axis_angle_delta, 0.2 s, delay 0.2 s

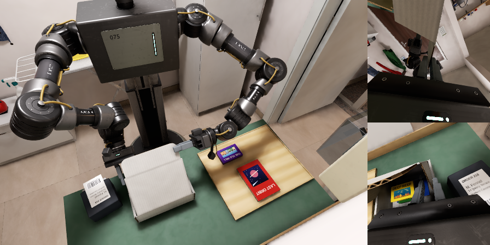R 528 -138 987, 77 8 -64, 6 -100 -6, 22. L 492 66 1071, 11 -99 0, 69 8 72, 8. Base. Camera 896 -3 1755, -59 15 -79, 26 96 -2

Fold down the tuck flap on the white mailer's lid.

right position: -2.7 -1.7 2.5; rotation: 0.18 0.81 0.55 1.9; gripper: 4.5
left position: -0.1 0.0 -0.1; rotation: -0.72 0.70 -0.02 0.2; gripper: 0.0
base: 0.0 0.0 0.0
